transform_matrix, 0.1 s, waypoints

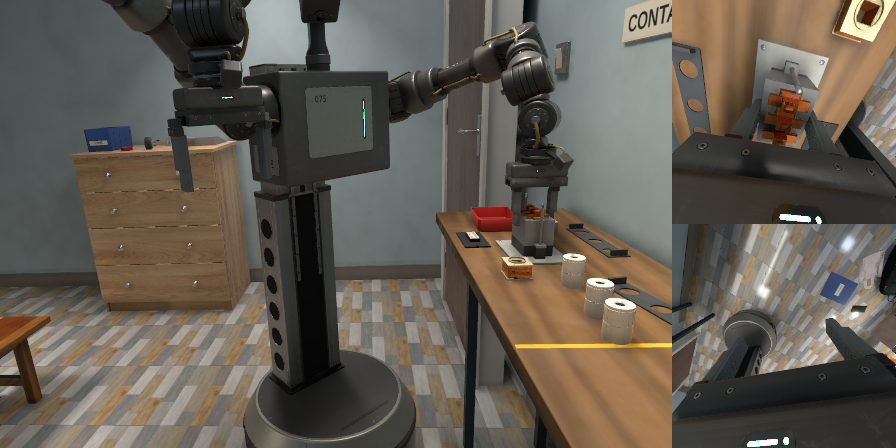R 448 -472 1064, 0 0 -100, 0 -100 0, 110. L 577 146 895, 0 0 -100, -69 -73 0, 57. Base. Camera 1037 -747 1160, -76 60 -27, 63 78 -5
right matrix: 1.000 0.000 0.000 0.448 0.000 -1.000 0.001 -0.472 0.000 -0.001 -1.000 1.064; gripper: 0.110
left matrix: 0.728 -0.686 -0.002 0.577 -0.686 -0.728 0.000 0.146 -0.001 0.002 -1.000 0.895; gripper: 0.057
base: 0.000 0.000 0.000

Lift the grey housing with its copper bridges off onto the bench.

left matrix: 0.731 -0.682 0.001 0.577 -0.682 -0.731 0.001 0.146 0.000 -0.001 -1.000 0.933; gripper: 0.047
base: 0.000 0.000 -0.001
